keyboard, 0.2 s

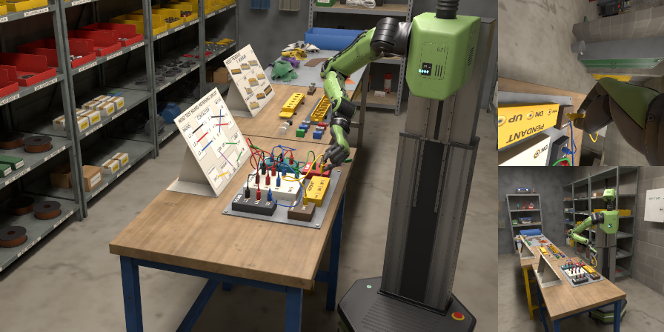R 258 746 1736, -67 67 -31, 49 8 -87, 1, tips 15 35 124, 16 59 125, 7 45 62, -10 43 56. Base. Camera 1676, 0 40 92, 100 -1 0

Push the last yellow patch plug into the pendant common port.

> a3 f10 k1 e6 l3 x1
